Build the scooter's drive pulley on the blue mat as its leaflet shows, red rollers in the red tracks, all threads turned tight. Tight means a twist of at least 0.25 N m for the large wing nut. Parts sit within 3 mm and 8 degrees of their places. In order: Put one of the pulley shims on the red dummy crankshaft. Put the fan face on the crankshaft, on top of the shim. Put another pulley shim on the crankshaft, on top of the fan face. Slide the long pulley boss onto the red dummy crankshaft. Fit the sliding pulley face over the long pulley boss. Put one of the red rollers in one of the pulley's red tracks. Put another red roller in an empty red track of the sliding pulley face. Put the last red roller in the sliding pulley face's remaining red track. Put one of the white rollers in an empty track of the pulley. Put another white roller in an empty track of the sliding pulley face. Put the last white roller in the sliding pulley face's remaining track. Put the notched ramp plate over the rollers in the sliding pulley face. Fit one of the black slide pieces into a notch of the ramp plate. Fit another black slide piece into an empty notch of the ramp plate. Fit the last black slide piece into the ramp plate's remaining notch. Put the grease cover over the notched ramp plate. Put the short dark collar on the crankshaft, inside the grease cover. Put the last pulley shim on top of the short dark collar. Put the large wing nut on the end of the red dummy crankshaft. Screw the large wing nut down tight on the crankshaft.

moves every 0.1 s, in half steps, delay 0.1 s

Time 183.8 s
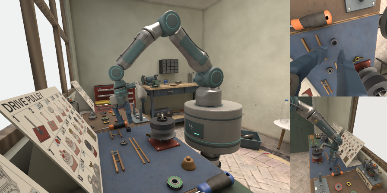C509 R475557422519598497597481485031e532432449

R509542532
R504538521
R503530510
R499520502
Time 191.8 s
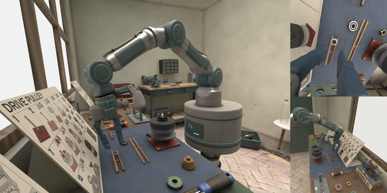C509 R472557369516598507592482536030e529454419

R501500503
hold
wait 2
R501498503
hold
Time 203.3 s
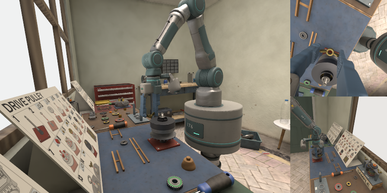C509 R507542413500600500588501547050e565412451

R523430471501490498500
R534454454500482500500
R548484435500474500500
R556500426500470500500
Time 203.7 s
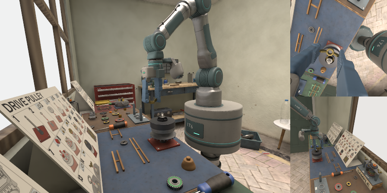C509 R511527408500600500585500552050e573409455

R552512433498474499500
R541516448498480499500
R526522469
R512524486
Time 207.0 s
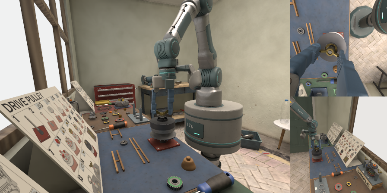C509 R520537392500600501600500492050e571412444

R496500488497572501500
R499500497497530501500
hold
hold
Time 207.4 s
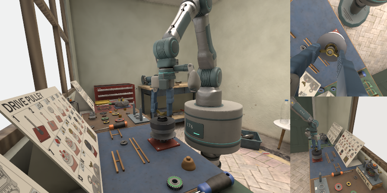C509 R519537389500600500588500452050e570413443

R501500503500500500511
hold
hold
hold
R501498503
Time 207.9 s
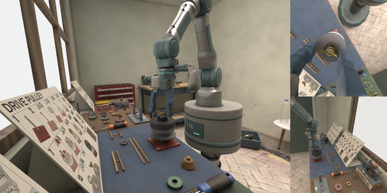C509 R519538389500600500588500452061e569413443

R501496498
R499494491
R490494477
R475496466
R450498484
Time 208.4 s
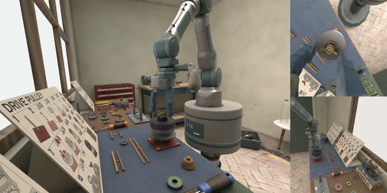C509 R519537387500600500588500452061e569413441

R435498512
R437496537
R457496547
R491496548
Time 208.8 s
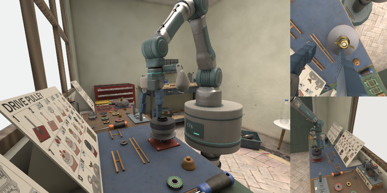C509 R507537387501600500588500452061e563416440

R518498551
R532498554
R532498554
R540498534
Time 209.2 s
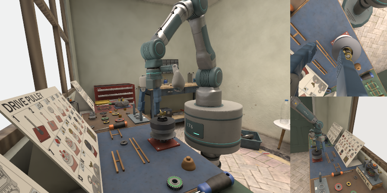C509 R508537397500600500588500452061e565414445

R552498506
R553498476
R541498458
R511498448
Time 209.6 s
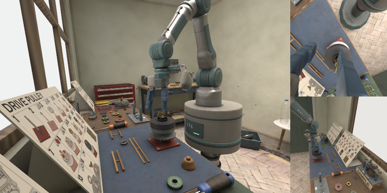C509 R517537400500600500588500452061e570411448

R486498449
R472498447
R471498449
R463498470
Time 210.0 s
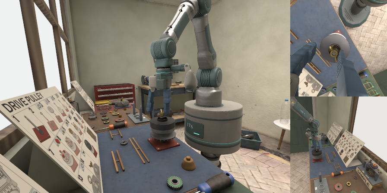C509 R516537389500600501588500452061e568414442

R453498498
R449498524
R459498542
R488498549
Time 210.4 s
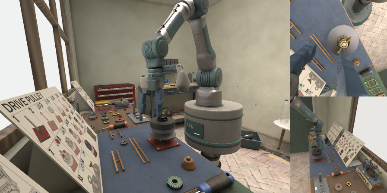C509 R507537387500600500588500452061e563416439

R517496553
R533498557
R534498555
R540498534
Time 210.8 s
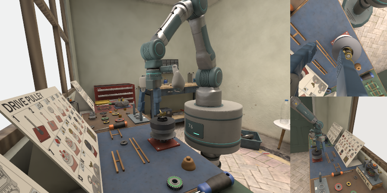C509 R508537396500600500588500452061e565414445

R552498506
R553498476
R542498461
R512498451
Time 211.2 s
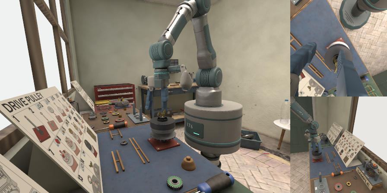C509 R517538400500600500588500452061e570411448

R486498449
R473498446
R470498447
R461498469
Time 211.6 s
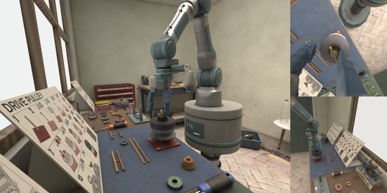C509 R515538388500600501588500452061e566415440

R452498500
R451498525
R460498540
R488498549
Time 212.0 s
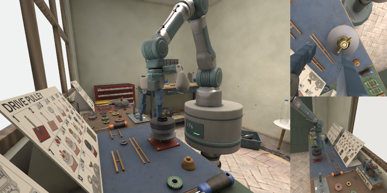C509 R508538387500600500588500452061e562417439

R517496553
R533496557
R534498555
R540498534
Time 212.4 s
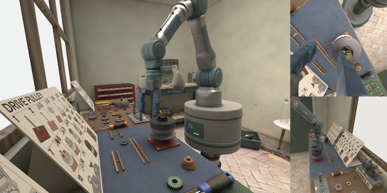C509 R508538396500600500588500452061e565414445

R552498506
R553498476
R543498459
R512498451
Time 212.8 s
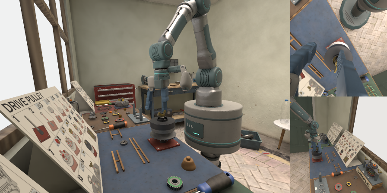C509 R517538400500600500588500452061e570411448

R485498448
R470500447
R470498447
R463498470
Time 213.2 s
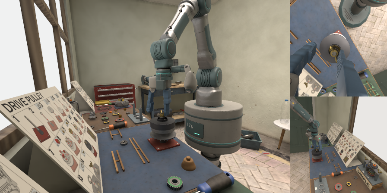C509 R516538389500600501588500452061e567414442

R453498498
R450498527
R459498542
R488496549
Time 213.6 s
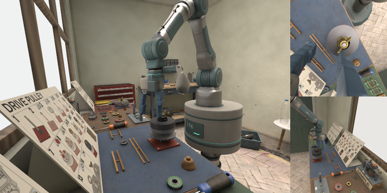C509 R507538387500600500588500452061e562417439

R517498553
R534498555
R534498555
R540498534
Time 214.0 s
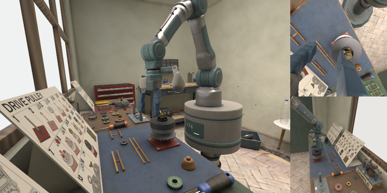C509 R508538397500600500588500452061e564414445

R550498505
R553498476
R543498459
R512498451
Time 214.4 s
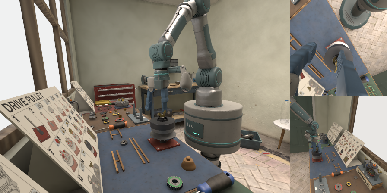C509 R517538400500600500588500452061e570411447

R487498452
R481498468
hold
hold
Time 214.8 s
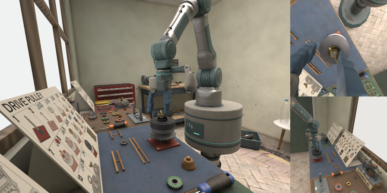C509 R517538391500600501588500452061e568413443

hold
hold
R499498502499500502464
hold
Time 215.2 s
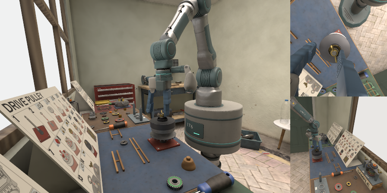C509 R517538390500600500588500452061e568413442

R501498503500500500500
hold
hold
R502496501
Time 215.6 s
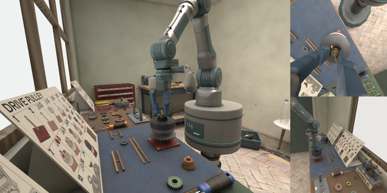C509 R516539391500600500588500452025e568413442

R500496500500520500500
R497496497500556500500
R493498497500584500500
R491498496499594502500
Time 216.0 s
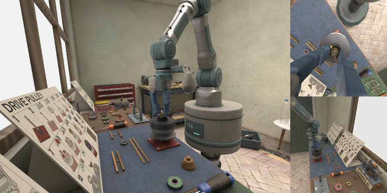C509 R516538390500600500578500438025e568414442

R490498498499594502500
R491498501499594502500
R488498502500594500500
R488498504500594500500
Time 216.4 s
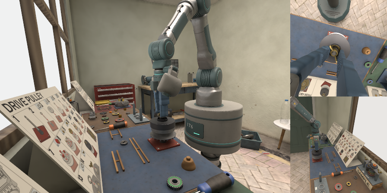C509 R514538389500600500516500401026e566414441

R490498504501584503500
R493498506501564503500
R495498507501550503500
R495498507499546502500
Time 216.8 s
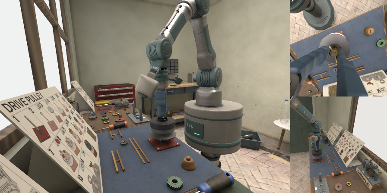C509 R513538389500600500467500405026e565415441

R497498507499536502500
R498498506500520500500
R500498506
hold
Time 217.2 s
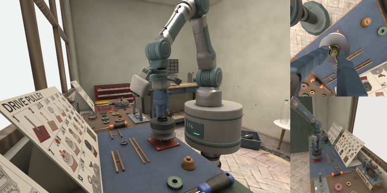C509 R512538389501600500447500415027e565415441

R500498506501504503500
hold
hold
hold
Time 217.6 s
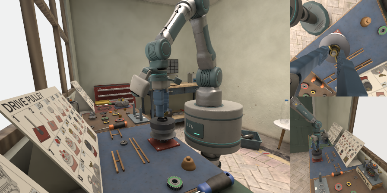C509 R512538389500600500447500415028e565415441

hold
hold
R500498506500504500508
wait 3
R501496507502494501500
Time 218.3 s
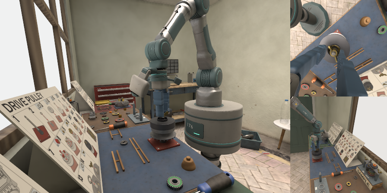C509 R512538389500600500445500416036e565415441

R502494505500482500500
R503486503500476500500
R503474503499478502500
R503456503499484502500
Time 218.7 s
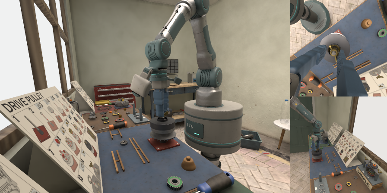C509 R512538389501600500453500412036e565415442

R501436503
R499424502
R501426503
R502442501
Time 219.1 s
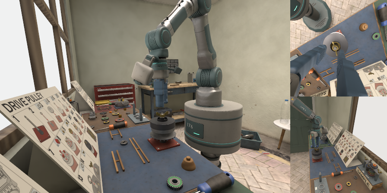C509 R512526389500600499459499409036e570412446

R501458503
R501474503
hold
hold
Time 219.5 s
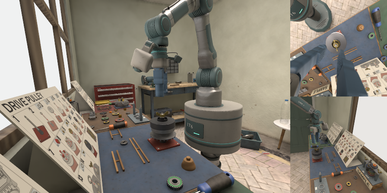C509 R512518390500600500459500409036e573410449

hold
hold
hold
hold
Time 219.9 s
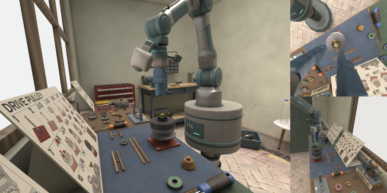C509 R512517390500600500459500409036e573410449

hold
hold
hold
hold
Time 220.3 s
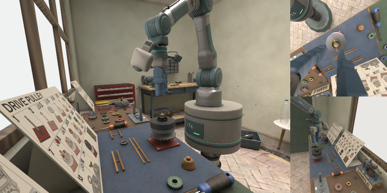C509 R512517390500600500459500409036e573410449

done
